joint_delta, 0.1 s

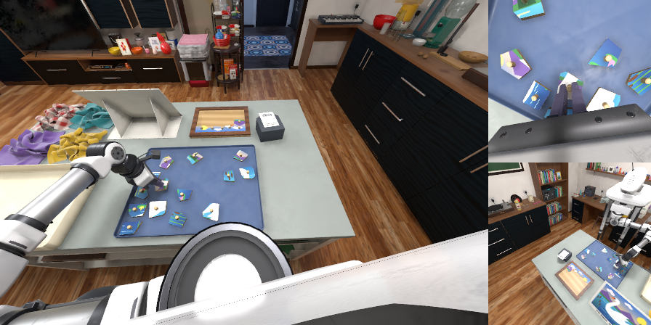R joints -94 96 100 112 78 68 44, 626 243 55, 13 -20 -97, -85 -53 0, 10. Torso joints 627. Base. Camera 242 -15 610, 59 -13 -80, -21 -98 0

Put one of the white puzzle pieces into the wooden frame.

R565519490497505484364490 B500500500
